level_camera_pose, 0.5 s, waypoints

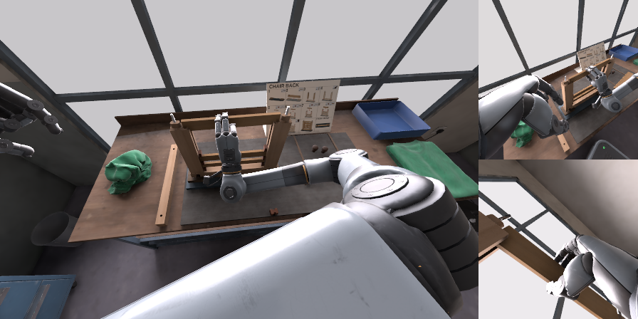R -54 369 403, -8 -2 100, -3 -100 -2, 38, tips 17 18 124, 26 73 125, 6 73 124, -14 43 56. L -330 190 176, 45 88 -13, -9 -10 -99, 18, tips 17 -22 124, 26 -71 125, 6 -44 75, -13 -40 67. Base. Head -24 55. Camera 742, 0 82 57, 100 0 0
R486592351492498600497400498038t500500500i500500500m500500500r500500500 L417548294545588487491490401018t500500500i500500500m500500500r500500500 B500500500 E500500

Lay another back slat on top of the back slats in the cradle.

R487609351492498600497400498024t501522495i499489498m500490497 L417548294545588487491490401019
